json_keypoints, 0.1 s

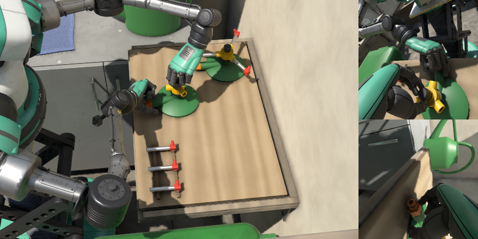R 417 139 39, 66 10 -74, -14 99 1, 25, tips 15 19 124, 14 75 126, 6 43 74, -10 40 66, -21 39 60. L 501 159 121, 0 0 -100, 72 70 0, 18, tips 15 -30 124, 24 -66 126, 6 -60 125, -10 -41 60, -21 -40 54. Base. Camera 436 -788 1191, 4 60 -80, 100 -6 1
{"right": {"points": [337.7, 127.0, 128.7, 420.0, 116.4, 39.2, 413.7, 161.1, 39.5], "thumb": [14.6, 19.1, 124.1], "index": [14.5, 75.1, 126.1], "middle": [6.0, 43.4, 74.3], "ring": [-9.9, 40.4, 66.1], "little": [-21.5, 39.0, 59.6]}, "left": {"points": [501.5, 159.4, 241.2, 515.2, 172.2, 121.1, 487.7, 145.5, 121.3], "thumb": [15.1, -29.6, 124.4], "index": [23.5, -65.9, 126.1], "middle": [6.0, -60.1, 124.9], "ring": [-10.2, -41.0, 60.3], "little": [-21.5, -40.3, 54.3]}, "base": [0.0, 0.0, 0.000]}

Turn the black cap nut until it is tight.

{"right": {"points": [337.9, 126.4, 128.8, 420.2, 115.9, 39.2, 413.9, 160.5, 39.5], "thumb": [14.7, 19.0, 124.2], "index": [14.4, 74.3, 125.1], "middle": [5.6, 43.6, 74.0], "ring": [-10.2, 40.4, 66.5], "little": [-20.8, 38.6, 59.1]}, "left": {"points": [501.5, 158.7, 241.3, 514.4, 171.7, 121.3, 488.3, 146.2, 121.3], "thumb": [15.7, -30.7, 124.2], "index": [23.7, -63.2, 125.2], "middle": [6.0, -60.2, 124.9], "ring": [-10.2, -41.1, 61.8], "little": [-20.8, -40.0, 55.0]}, "base": [0.2, 0.0, 0.000]}
